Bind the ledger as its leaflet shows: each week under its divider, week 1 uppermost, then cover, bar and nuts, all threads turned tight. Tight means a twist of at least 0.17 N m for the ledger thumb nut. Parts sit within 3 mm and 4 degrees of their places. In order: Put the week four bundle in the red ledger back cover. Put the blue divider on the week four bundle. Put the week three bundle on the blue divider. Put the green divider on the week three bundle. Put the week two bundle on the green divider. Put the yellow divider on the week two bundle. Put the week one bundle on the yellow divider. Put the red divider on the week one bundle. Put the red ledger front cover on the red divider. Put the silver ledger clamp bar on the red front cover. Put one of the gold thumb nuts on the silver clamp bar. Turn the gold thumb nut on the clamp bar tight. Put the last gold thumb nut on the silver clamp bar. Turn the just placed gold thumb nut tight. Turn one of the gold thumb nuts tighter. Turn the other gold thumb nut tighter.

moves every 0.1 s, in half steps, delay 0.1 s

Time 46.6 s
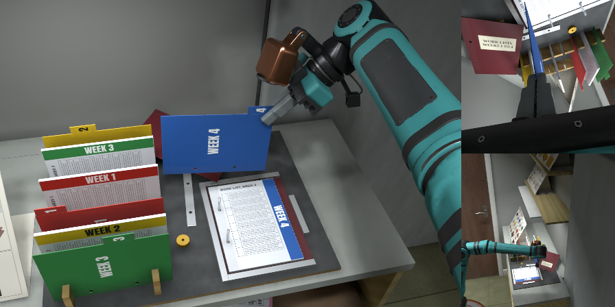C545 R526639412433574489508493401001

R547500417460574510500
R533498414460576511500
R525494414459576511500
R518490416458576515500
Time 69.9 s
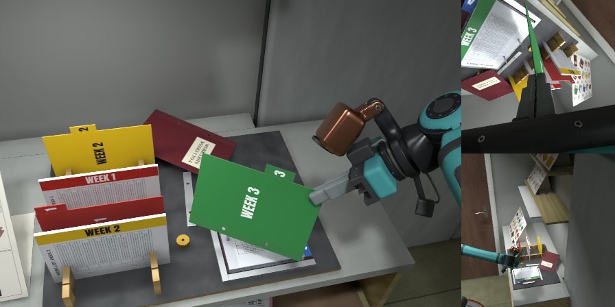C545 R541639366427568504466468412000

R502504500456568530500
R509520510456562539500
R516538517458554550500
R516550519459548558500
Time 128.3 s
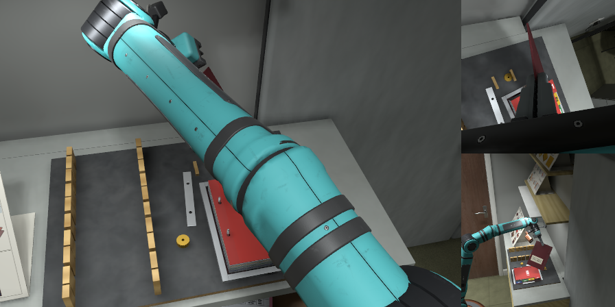C545 R497628424548577542585447500002

R618462414504564591500
R613482416501574591500
R609494418499580592500
R604504420496584589500
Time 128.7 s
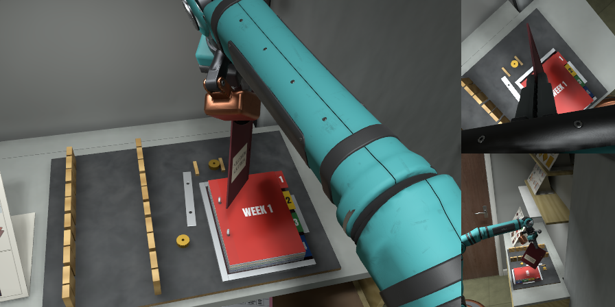C545 R516623412517593533594494466002

R596514423493586589500
R582530425487588582500
R567546431479592579500
R555560434472594575500
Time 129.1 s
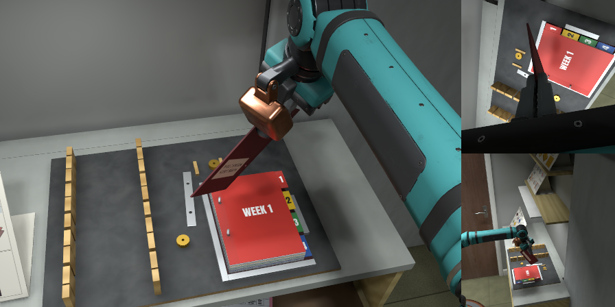C545 R531626400486595528561531427002

R549566437470594574500
R544564437467592573500
R539560439464592572500
R524552444456588572500
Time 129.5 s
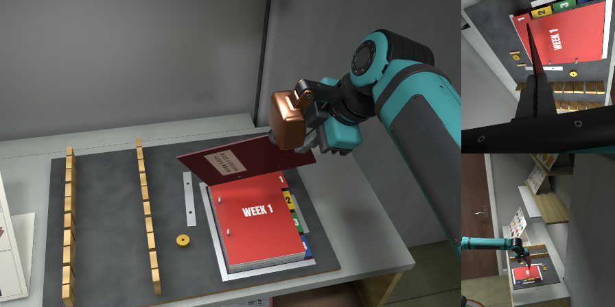C545 R538636390462588527503530405002

R511544447449586574500
R500536452447580576500
R493530452444578577500
R489526455443574578500
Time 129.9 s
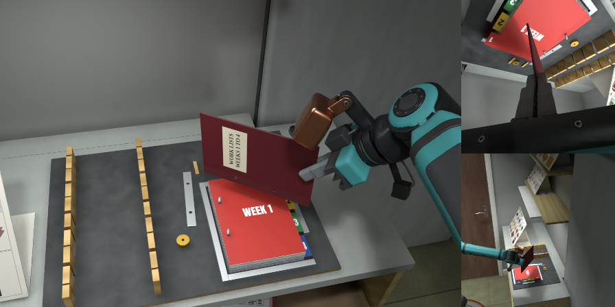C545 R540644382441576527453495412002

R483524455440572579500
R475522456439566582500
R466520459440558585500
R463516463444550584500
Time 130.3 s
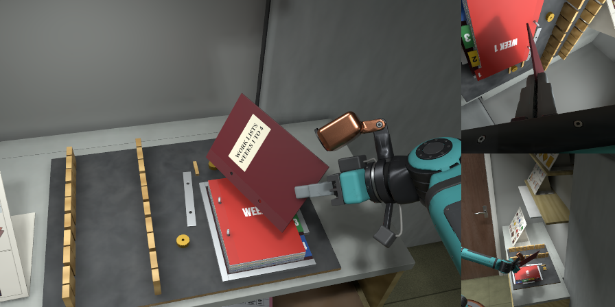C545 R537648376423555533437445445002

R462514467448544582500
R465512472455538574500
R470510473460532566500
R475508478467528555500
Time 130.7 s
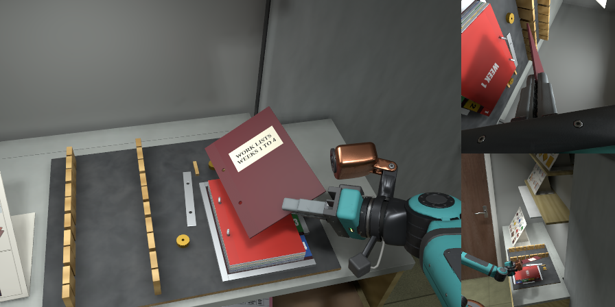C545 R531650371414529541460411479002

R480510480471522547500
R485520485480518534500
R491532491486512524500
R496528494
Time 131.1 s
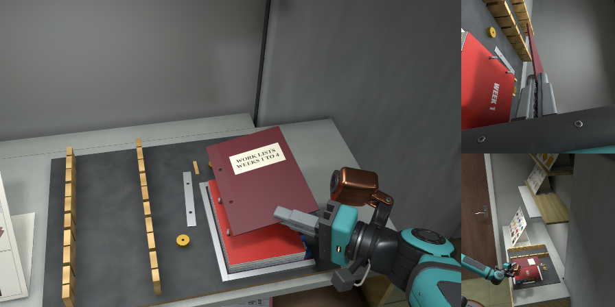C545 R528653368414514548482402497002

hold
hold
hold
hold
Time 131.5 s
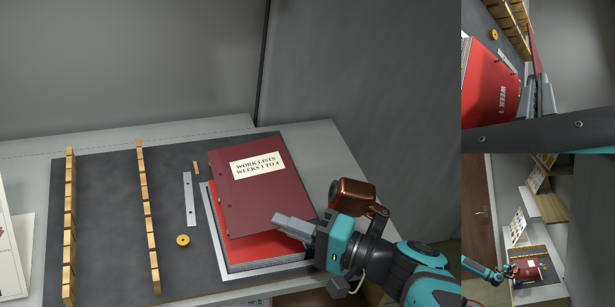C545 R527656368414512550485401499002

R502518501
R503538502503498500500
R503558502
R502566501
R501562498
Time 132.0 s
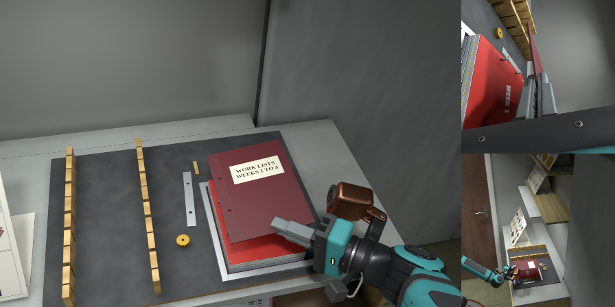C545 R527661369414512549485401499002

R501556498
R501542498
R501534498
R501526498
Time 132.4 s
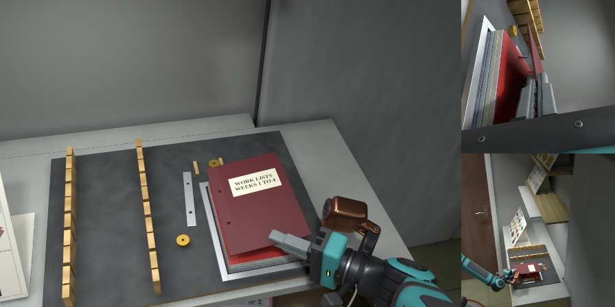C545 R528670369414512549485401498002

R500520497
R500516497
R500514497
R501512498
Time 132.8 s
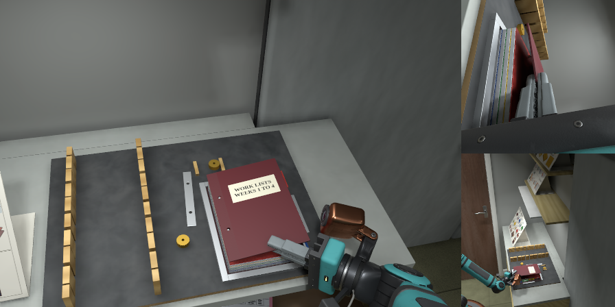C545 R528674369414512549485401498002

R503512500
R501508498
R499506494
R499502494
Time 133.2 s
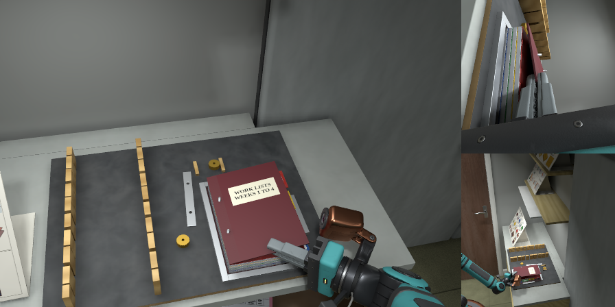C545 R528677369414512549485401498002

R501502496
hold
R501496498500500500500
R500496500
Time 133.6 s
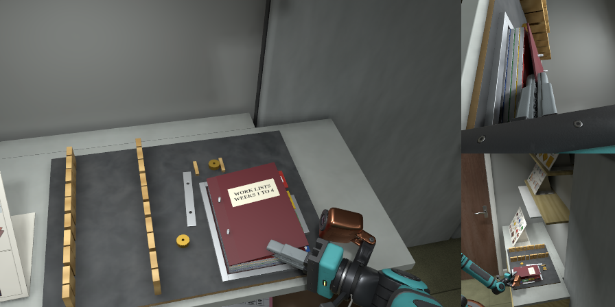C545 R528677369414512549485401498002

hold
hold
hold
hold
R501494498500500500511
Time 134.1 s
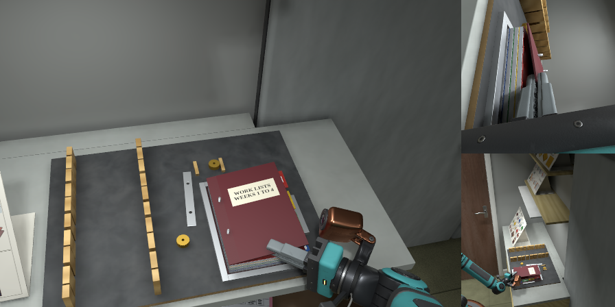C545 R527677369414512549485401498002

R504492495
R521492486
R539494475
R556496467
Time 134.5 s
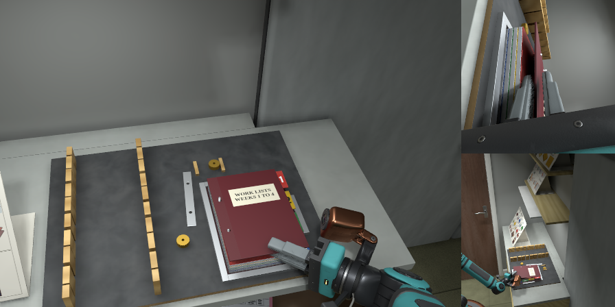C545 R529677368414512549485401499013

R557496465
R544498473
hold
hold
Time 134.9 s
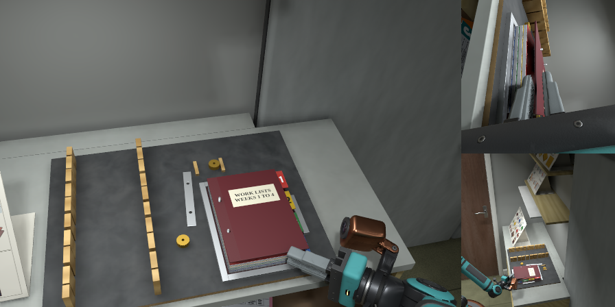C545 R537676363414512549485401499013

hold
hold
R501472498500500500513
R500442500
R493408502499498494500
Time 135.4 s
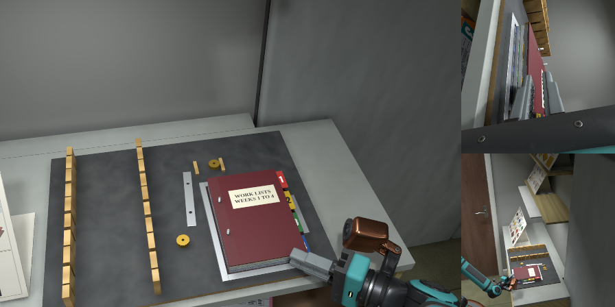C545 R537676363414512549485401499017

R483394509497496488500
R462416527494492471500
R440452546490486454500
R417490564486480437500
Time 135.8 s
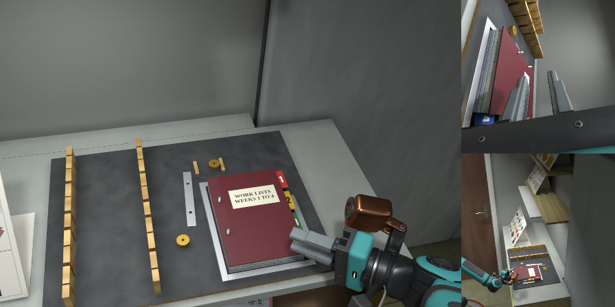C545 R534661365414521546477403500026

R405512576482476426500
R396520583481474416500
R393524590480472410500
R390522594480472406500
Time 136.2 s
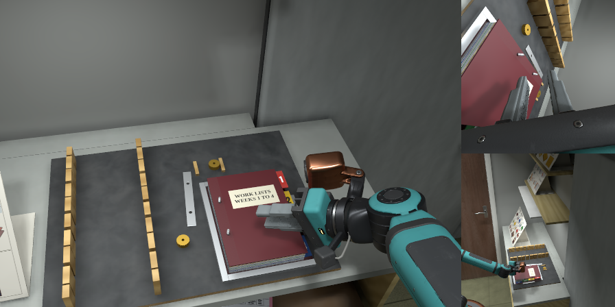C545 R519663377424557531441420504026

R392520595480472409500
R399518591480472412500
R408514586482474416500
R419512575485476425500
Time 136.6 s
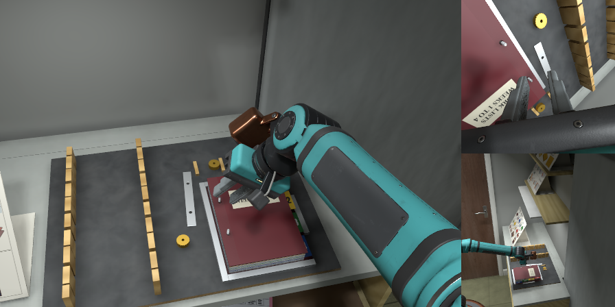C545 R504666390453587515412452500026

R429510565487480433500
R444522552488484447500
R456536542490488459500
R471550525495492473500
